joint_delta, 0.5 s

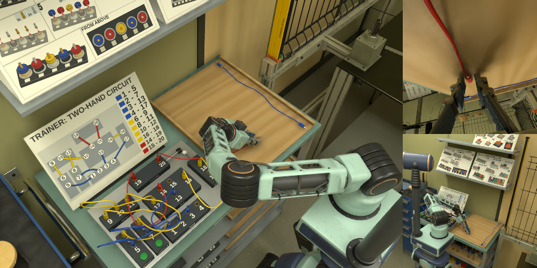R joints -61 80 -61 105 31 48 94, 444 -72 34, -13 -70 -70, 98 -18 0, 23. Torso joints 387. Base. Camera -26 697 1208, 42 -44 -80, -71 -71 1

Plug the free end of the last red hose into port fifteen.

R498500503505504489499477 B500500500
